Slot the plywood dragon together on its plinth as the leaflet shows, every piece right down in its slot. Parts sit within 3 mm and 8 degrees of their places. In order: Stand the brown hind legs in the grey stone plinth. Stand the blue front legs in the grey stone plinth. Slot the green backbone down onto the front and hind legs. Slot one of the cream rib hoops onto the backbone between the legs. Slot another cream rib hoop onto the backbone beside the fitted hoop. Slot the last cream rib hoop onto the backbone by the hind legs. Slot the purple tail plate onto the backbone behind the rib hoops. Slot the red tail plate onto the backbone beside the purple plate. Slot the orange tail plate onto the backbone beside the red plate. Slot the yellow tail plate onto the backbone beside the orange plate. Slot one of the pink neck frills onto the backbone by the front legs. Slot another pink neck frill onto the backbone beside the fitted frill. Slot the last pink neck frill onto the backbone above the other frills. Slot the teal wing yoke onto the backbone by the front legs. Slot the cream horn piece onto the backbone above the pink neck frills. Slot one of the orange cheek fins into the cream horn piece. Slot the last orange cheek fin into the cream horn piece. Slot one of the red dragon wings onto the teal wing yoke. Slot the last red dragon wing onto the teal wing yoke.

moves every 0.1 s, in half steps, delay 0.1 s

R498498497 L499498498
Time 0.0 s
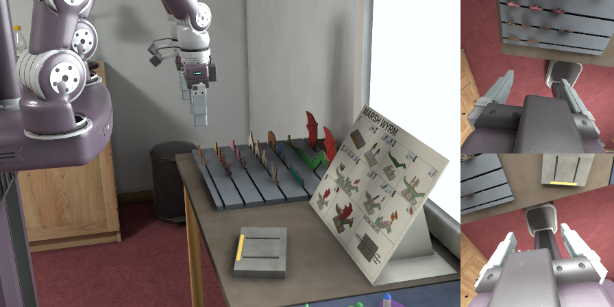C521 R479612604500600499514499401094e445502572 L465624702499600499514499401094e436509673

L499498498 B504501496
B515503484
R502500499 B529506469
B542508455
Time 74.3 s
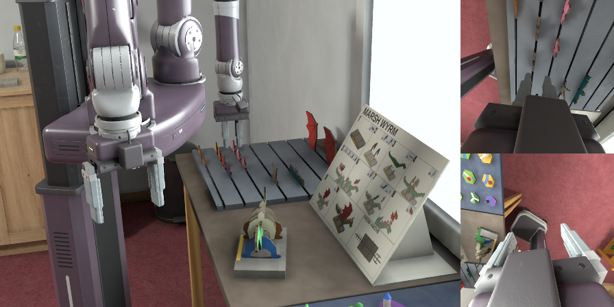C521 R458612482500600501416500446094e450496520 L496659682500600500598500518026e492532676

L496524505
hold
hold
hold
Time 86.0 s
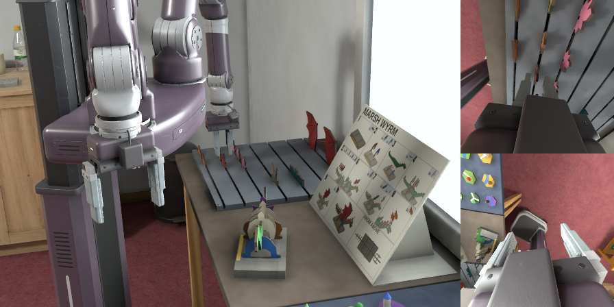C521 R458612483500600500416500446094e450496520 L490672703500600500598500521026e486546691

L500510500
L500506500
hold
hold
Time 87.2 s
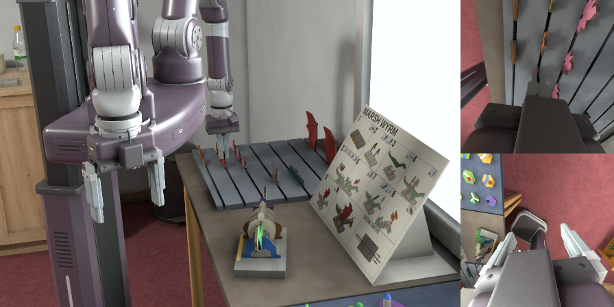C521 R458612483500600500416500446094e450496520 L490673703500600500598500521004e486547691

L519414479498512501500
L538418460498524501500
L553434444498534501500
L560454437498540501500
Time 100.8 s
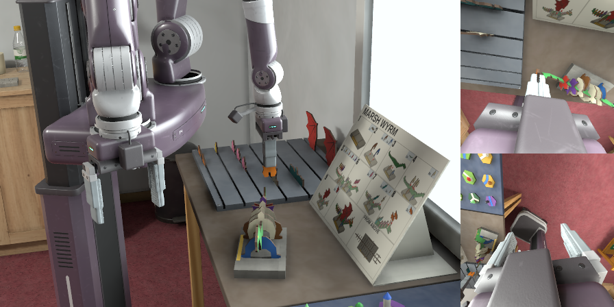C521 R458612482500600500416500446094e450496520 L520650622500600501513501401004e504525627

L480516428497530500500e488516452
Re500498500 L487526455498518501500e501524467
L493532480498508501500
L499522496
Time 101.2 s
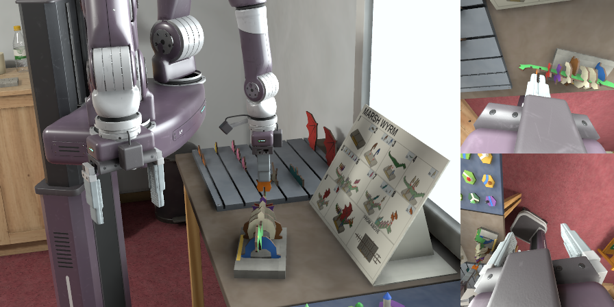C521 R458612482500600501416500446094e450496520 L517654607500600501492501400004e502529617

hold
hold
L498498501
hold
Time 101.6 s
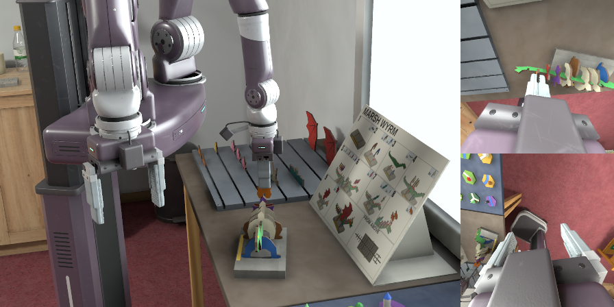C521 R458612482500600501416500446094e450496520 L516657607500600500491500400004e503531616

hold
L500506500
L500512500
L498514501500498500500
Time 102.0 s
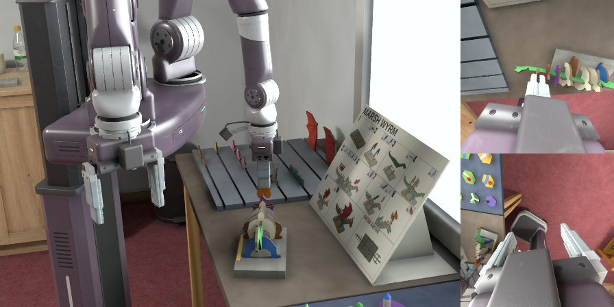C521 R458612482500600501416500446094e450496520 L516657606500600500491500400004e503532615

L498512501
L500514503
L500516503
L500518503
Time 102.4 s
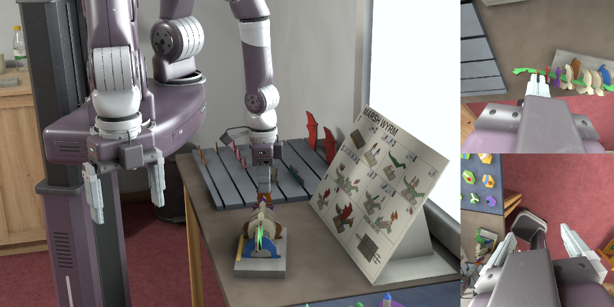C521 R458612482500600501416500446094e450496520 L516660606500600501492501400004e505535614

Re500498500 L500514500e500516500
L498512501e498512501
Re500500500 L498510501e497512502
L498510501e501510502
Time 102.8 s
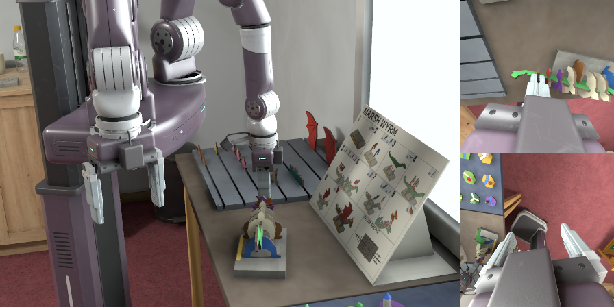C521 R458612482500600501416500446094e450496520 L516664606500600501492501400004e505538614

L501506502e503506500
L501504502e503502500
Le500500500
hold
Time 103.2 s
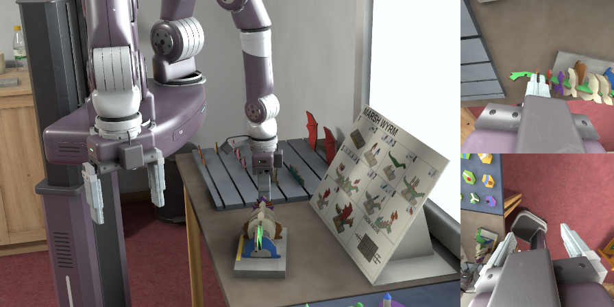C521 R458612482500600501416500446094e450496520 L516666606500600500492500400004e505540614

hold
L498498501500500500510
L498498501500500500509
hold
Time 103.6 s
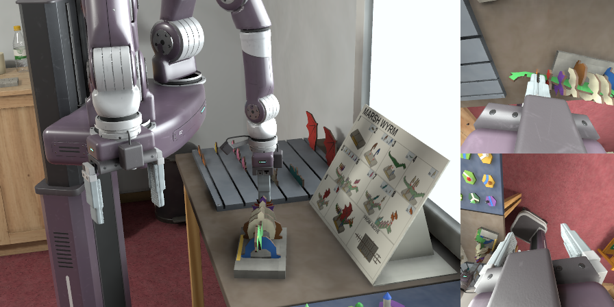C521 R458612482500600501416500446094e450496520 L516666606500600501492501400009e505540614

hold
L500486503
L500460503
L502444506
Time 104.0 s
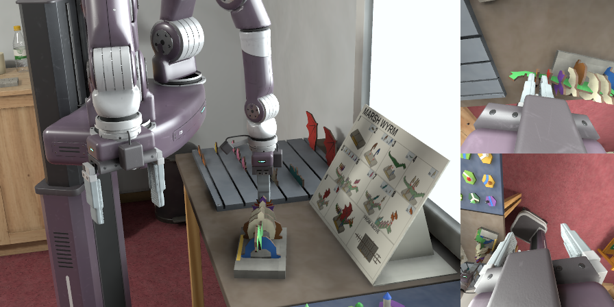C521 R458612482500600501416500446094e450496520 L516665606500600501492501400013e505539614

L502444513498496501500
L509454536498488501500
L516466567501478502500
Re500498500 L522480592501468502500e504484564
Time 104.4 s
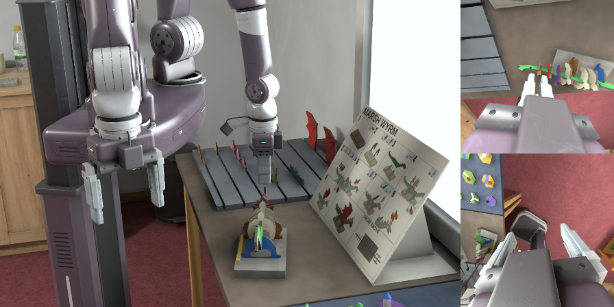C521 R458612482500600501416500446094e450496520 L517653609500600499495499400013e501529620

L524490608500462500500
L523496614502460499513
L520498614503460500500
L516500614503460500500
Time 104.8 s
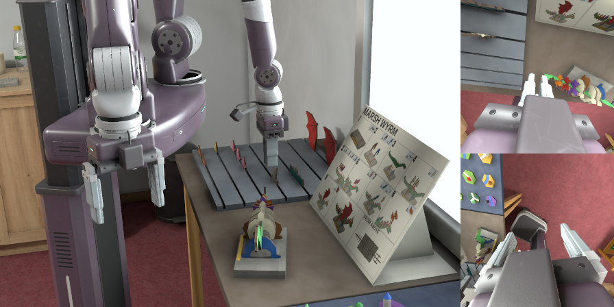C521 R458612482500600501416500446094e450496520 L522650630500600499521499402015e503526634

L513500614503460500500
L508500613503460500500
L502500612503460500500
L495500610503460500500
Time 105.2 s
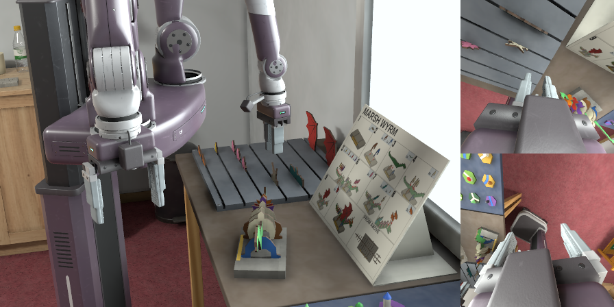C521 R458612482500600501416500446094e450496520 L525650653500600499548499412026e505526649

L491500607503460500500
L483500606503458500500
L476500604503460500500
L469500601503460500500
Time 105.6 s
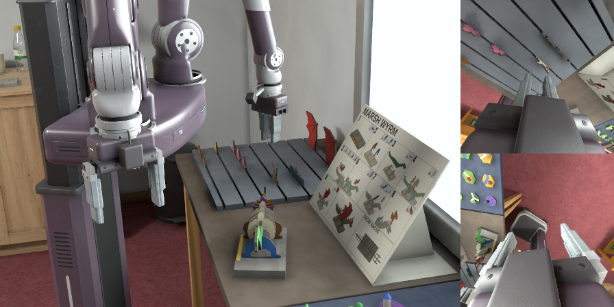C521 R458612482500600501416500446094e450496520 L524651675500600498572499430026e503528663

L463500599503460500500
Re500498500 L457500598503460500500e467512546
L450498595504460502500
L445498594502458503500
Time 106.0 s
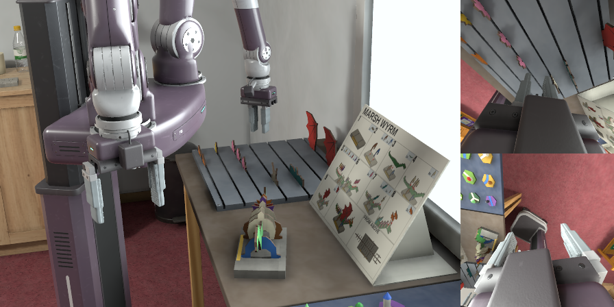C521 R458612483500600501416500446094e450496520 L517651695501600499588499453026e497530675

L441500592501458502500
L434502592501460502500
L428500592501460502500
L426506588503460500500
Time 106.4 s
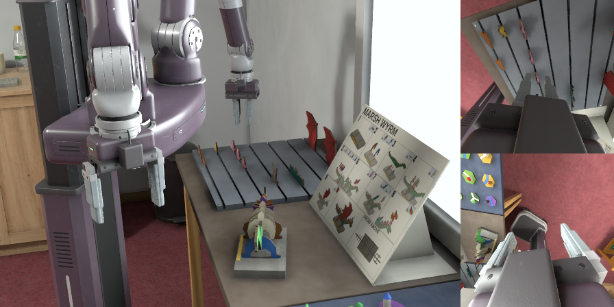C521 R458612483500600501416500446094e450496520 L505651714500600499598499481026e489532685

L425516584503460500500
L430534578501464502500
L439556569501470502500
L455572550502476503500
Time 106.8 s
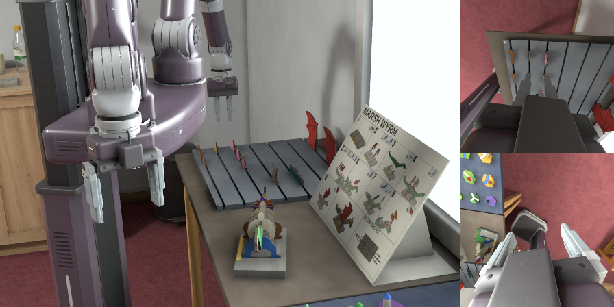C521 R458612483500600501416500446094e450496520 L490654732501600499600499509026e480539696

L474572526502486503500
L488554511
hold
L499504498
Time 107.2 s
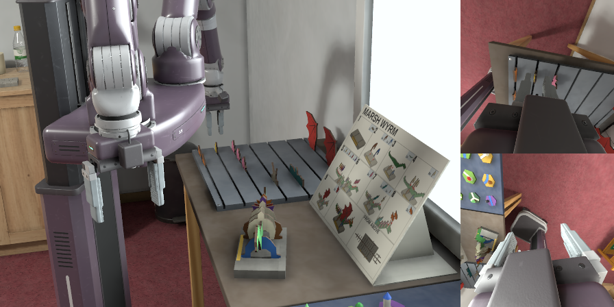C521 R458612483500600500416500446094e450496520 L483668739500600499598500520026e477552703

hold
hold
hold
hold
hold
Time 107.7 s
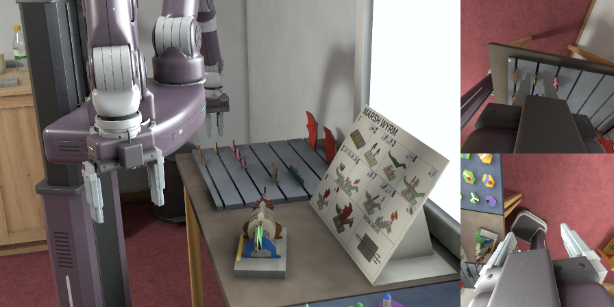C521 R458612483500600500416500446094e450496520 L483669739500600500598500520026e477552703

L500498497
hold
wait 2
L500510500
L500522500
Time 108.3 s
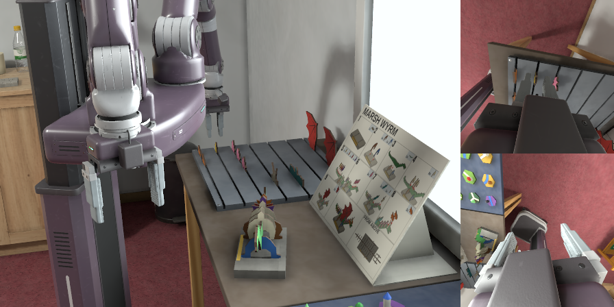C521 R458612483500600500416500446094e450496520 L483669739500600500598500520026e477552703

L500534500
L500536500
L502532499
L500524500
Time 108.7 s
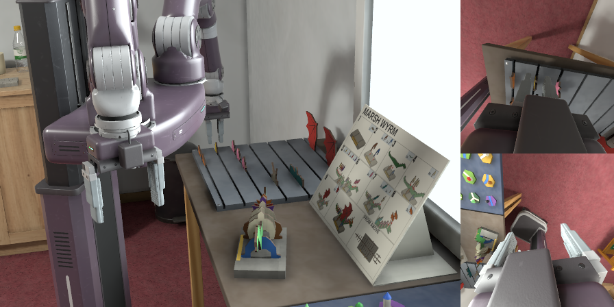C521 R458612483500600500416500446094e450496520 L483675739499600500598501520026e477558705

L499514498
L499506498
L502502499
hold
